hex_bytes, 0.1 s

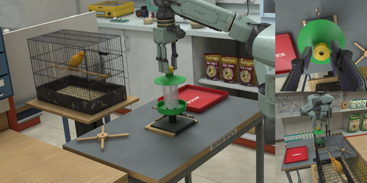R 72 464 1574, 0 100 0, -78 0 -62, 37. Base. Camera 701, -3 33 94, 100 9 0

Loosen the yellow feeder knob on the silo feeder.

7F580380A802800ACAB10800800800
